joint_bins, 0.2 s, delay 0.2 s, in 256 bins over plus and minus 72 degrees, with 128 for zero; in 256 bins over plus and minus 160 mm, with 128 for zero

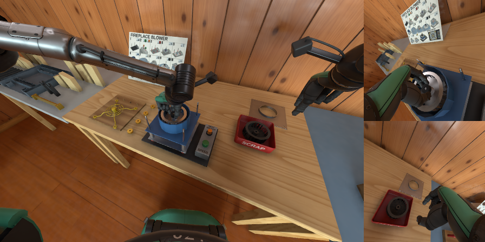R joints 110 82 -88 131 -116 94 -100, 441 -325 228, 0 0 -100, 82 -57 0, 20, tips 15 23 125, 15 71 126, 6 43 74, -10 40 66, -21 39 60. L joints 122 25 -116 113 71 -86 123, 480 65 139, 1 0 -100, -83 -56 0, 17, tips 16 -30 124, 24 -62 125, 5 -62 125, -10 -40 62, -21 -40 57. Torso joints 233. Base. Head 4 41. Camera 142 5 482, 66 5 -75, 7 -100 -1

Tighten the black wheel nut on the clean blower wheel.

128 128 128 128 128 128 128 52 128 128 128 128 128 128 128 128 128 128 128 128 128 128 128 130 141 124 131 127 157 85 5 128 127 128 128 128 128 127 129 127 128 127 127 128 128 127 127 128 128 128 128 128
